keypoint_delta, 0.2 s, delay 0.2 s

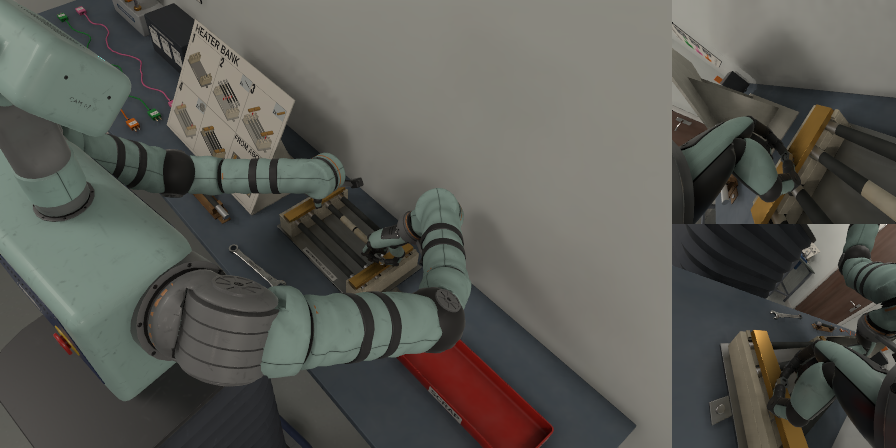R 82 951 685, 0 100 0, -96 0 29, 3, tips 15 27 89, 16 47 91, 6 38 52. L -64 951 860, 0 100 0, 39 0 -92, 3, tips 15 -28 90, 15 -49 91, 5 -38 53. Base. Camera 1011, -1 77 64, 100 1 0

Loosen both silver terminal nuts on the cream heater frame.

R499500501505501495498501502t500498500i500503500m500500500 L500502500499499494499499504t500503500i500498500m500500500 B500500500
